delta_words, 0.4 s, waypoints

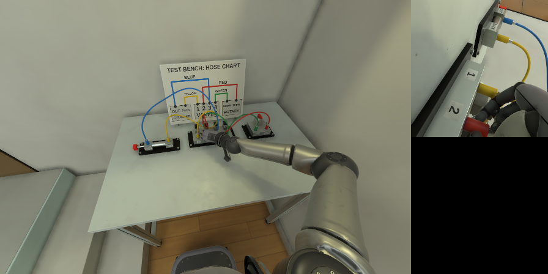R 10 533 501, -3 54 84, -99 -15 6, 1, tips 11 28 90, 15 47 92, 5 37 53, -8 36 47. Base. Camera 579, 0 74 67, 100 0 0

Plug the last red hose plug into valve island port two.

R up 2 tipaway 0 open 10t503492502i499511499m500500508r500497507 B500500500
